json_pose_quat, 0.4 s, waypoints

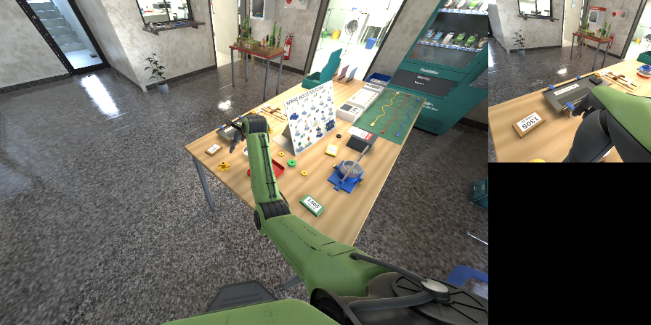R 691 -46 167, 13 42 -90, 95 -31 0, 67, tips 15 -10 124, 15 102 125, 6 44 74, -10 40 66. Base. Head -8 48. Camera 128 -11 653, 66 -9 -74, -14 -99 0
{"arm": {"position": [0.691, -0.046, 0.167], "rotation": [0.135, -0.788, -0.573, -0.182], "gripper": 0.067, "thumb": [0.015, -0.010, 0.124], "index": [0.015, 0.102, 0.125], "middle": [0.006, 0.044, 0.074], "ring": [-0.010, 0.040, 0.066]}, "base": [0.000, 0.000, 0.000], "head": [-0.142, 0.838]}

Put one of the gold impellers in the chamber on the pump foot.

{"arm": {"position": [0.691, -0.047, 0.167], "rotation": [0.135, -0.788, -0.573, -0.183], "gripper": 0.068, "thumb": [0.015, -0.009, 0.124], "index": [0.015, 0.103, 0.125]}, "base": [0.000, 0.000, 0.084], "head": [-0.144, 0.840]}
